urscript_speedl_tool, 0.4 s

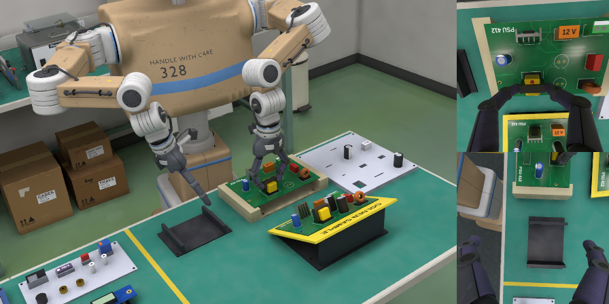R -164 786 1170, 27 94 20, 54 2 -84, 126, tips 0 -91 135, 0 90 136. L 40 829 1234, -2 100 3, 84 0 54, 36, tips 0 26 146, 0 -26 146. Base. Camera 898, -4 51 86, 100 8 0

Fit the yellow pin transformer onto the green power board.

speedl(in_tool([0.000, 0.000, 0.000, 0.00, 0.00, 0.00]), a=5) # right
rq_move(0) # right
set_thumb([0.000, 0.000, 0.000]) # right
set_index([0.000, 0.000, 0.000]) # right
speedl(in_tool([0.001, 0.000, -0.004, 0.00, 0.00, 0.00]), a=5) # left
rq_move(174) # left
set_thumb([0.000, 0.050, 0.013]) # left
set_index([0.000, -0.068, 0.021]) # left
set_base([0.000, 0.000, 0.000])
